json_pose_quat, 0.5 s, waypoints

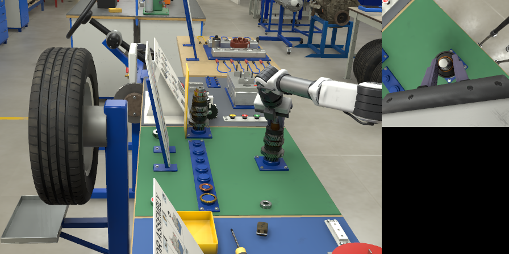R 615 -178 157, -30 -49 -82, -86 51 0, 30. Base. Camera 1024 1284 748, -8 -92 -38, -100 7 4
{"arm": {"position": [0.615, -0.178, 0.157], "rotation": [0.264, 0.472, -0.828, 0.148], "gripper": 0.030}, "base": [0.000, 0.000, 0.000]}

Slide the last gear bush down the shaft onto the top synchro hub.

{"arm": {"gripper": 0.041}}
